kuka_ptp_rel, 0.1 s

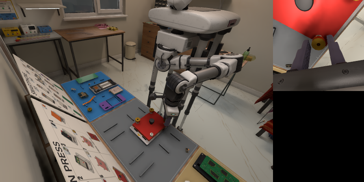R joints -107 107 84 125 73 86 27, 525 259 61, -1 1 -100, -71 -71 0, 33. Torso joints 495. Base. Camera 940 442 556, -57 -55 -61, -73 68 7

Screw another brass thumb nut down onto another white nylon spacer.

PTP_REL {A1 -0.12, A2 0.53, A3 0.16, A4 0.01, A5 -0.30, A6 -0.40, A7 -11.83}
